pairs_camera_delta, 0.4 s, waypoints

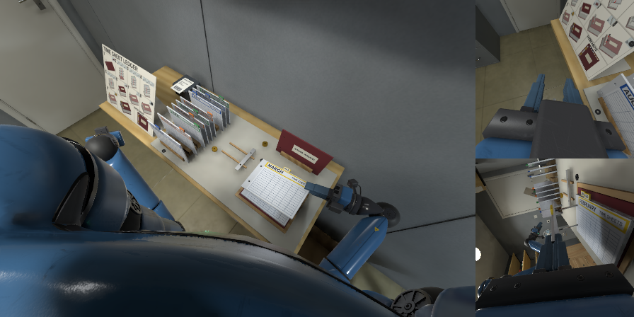R 249 101 628, -87 -31 39, 14 59 80, 4. L -484 -83 672, -51 -26 82, 85 -31 42, 36. Base. Head 17 60. Camera 741, 0 -50 -86

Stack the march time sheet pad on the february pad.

R: position x=+0 y=+5 z=+10 rotation rx=+0.0 ry=-0.1 rz=+0.3 grip=-4 | L: position x=+0 y=+0 z=+0 | base forward=+0 left=+0 turn_left=+0.0
